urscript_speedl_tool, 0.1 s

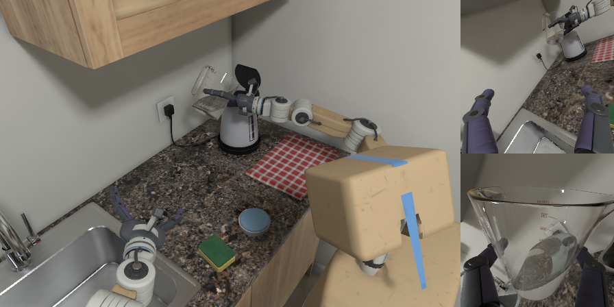R -67 556 1011, -95 -3 32, 21 71 67, 101, tips 0 -60 147, 0 58 148. L -199 571 538, -12 17 98, 87 49 2, 126, tips 0 81 142, 0 -81 143. Camera 829, -1 62 78, 100 1 0

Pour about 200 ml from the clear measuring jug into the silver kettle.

speedl(in_tool([-0.011, -0.007, 0.007, 0.00, 0.00, 0.00]), a=5) # right
rq_move(81) # right
set_thumb([0.000, 0.000, 0.000]) # right
set_index([0.000, 0.000, 0.000]) # right
speedl(in_tool([0.000, 0.000, 0.000, 0.00, 0.00, 0.00]), a=5) # left
rq_move(0) # left
set_thumb([0.000, 0.000, 0.000]) # left
set_index([0.000, 0.000, 0.000]) # left
